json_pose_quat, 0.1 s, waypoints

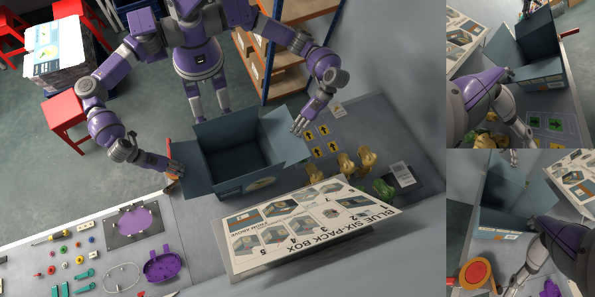R 511 -283 1094, 0 0 -100, 48 88 0, 96, tips 15 -36 106, 21 130 107, 3 128 109, -13 130 105. L 495 344 1094, 1 0 -100, -52 85 -1, 96, tips 15 37 106, 21 -130 107, 3 -128 109, -13 -131 105. Base. Camera 882 -61 2097, -35 3 -94, 29 95 -8
{"right": {"position": [0.511, -0.283, 1.094], "rotation": [0.000, -0.250, -0.968, -0.002], "gripper": 0.096, "thumb": [0.015, -0.036, 0.106], "index": [0.021, 0.130, 0.107], "middle": [0.003, 0.128, 0.109], "ring": [-0.013, 0.130, 0.105]}, "left": {"position": [0.495, 0.344, 1.094], "rotation": [0.003, -0.269, 0.963, -0.002], "gripper": 0.096, "thumb": [0.015, 0.037, 0.106], "index": [0.021, -0.130, 0.107], "middle": [0.003, -0.128, 0.109], "ring": [-0.013, -0.131, 0.105]}, "base": [0.000, 0.000, 0.000]}

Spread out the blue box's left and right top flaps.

{"right": {"position": [0.511, -0.259, 1.152], "rotation": [0.002, -0.249, -0.968, 0.000], "gripper": 0.095, "thumb": [0.015, -0.036, 0.107], "middle": [0.003, 0.128, 0.110], "ring": [-0.013, 0.131, 0.105]}, "left": {"position": [0.495, 0.320, 1.152], "rotation": [0.002, -0.269, 0.963, -0.001], "middle": [0.004, -0.128, 0.110], "ring": [-0.012, -0.131, 0.105]}, "base": [0.000, 0.000, 0.001]}
